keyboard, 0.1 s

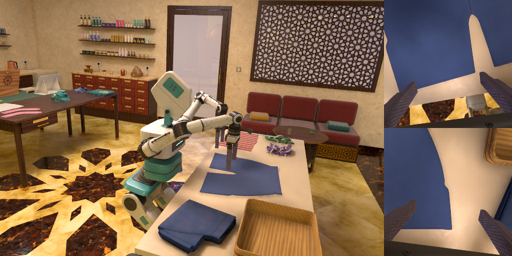R 252 641 1430, 0 100 0, -36 0 -93, 128. L 231 693 1865, 0 100 0, -36 0 -93, 128. Base. Camera 857, 1 30 95, 100 -5 0

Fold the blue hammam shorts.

B 0 0 3.7
